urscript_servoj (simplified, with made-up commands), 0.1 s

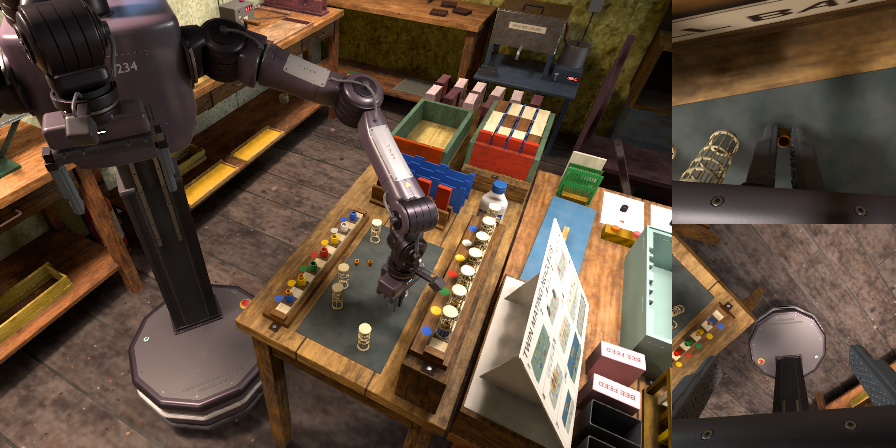R joints 165 0 -141 98 -24 67 -165, 444 -11 494, 0 0 -100, 0 -100 0, 110. L joints 60 57 -86 61 -64 -4 113, 486 462 26, 0 0 -100, 35 -94 0, 11. Torso joints 791. Base. Camera 986 46 864, -66 33 -68, 43 90 2
right: servoj([2.8778, -0.0079, -2.4653, 1.7184, -0.4259, 1.1780, -2.8783])
right: rq_move(0)
left: servoj([1.0441, 0.9967, -1.4936, 1.0727, -1.1088, -0.0728, 1.9755])
left: rq_move(230)
set_torso([0.791])
set_base([0.000, 0.000, 0.0000])

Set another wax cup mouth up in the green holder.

right: servoj([2.8799, -0.0063, -2.4645, 1.7211, -0.4262, 1.1773, -2.8778])
left: servoj([1.0455, 1.0960, -1.4672, 1.2684, -1.1472, -0.1149, 2.0364])
left: rq_move(235)
